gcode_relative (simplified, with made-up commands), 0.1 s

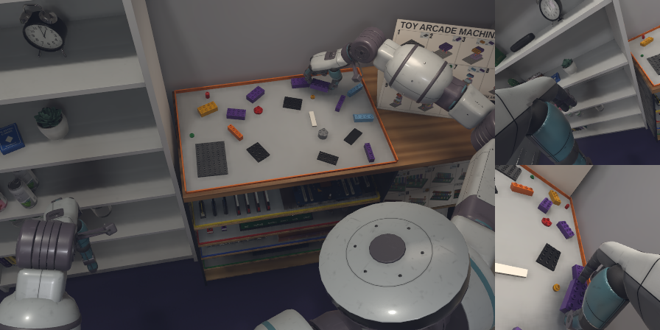R 864 -399 59, 13 -12 -98, 75 66 2, 35, tips 22 20 153, 21 97 154, 8 54 79. L 561 472 275, 0 0 -100, -100 0 0, 119, tips 21 14 152, 30 -130 154, 6 -130 154. Camera 28 340 1183, 49 -26 -83, -47 -88 0

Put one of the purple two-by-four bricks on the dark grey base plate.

T1 G91 G1 X-2.0 Y22.3 Z1.7 A-0.1 B-0.2 C-3.1 S20.6
T1 M100 (middle) 0.0 1.3 -0.6
T2 G91 G1 X0.2 Y-0.1 Z0.0
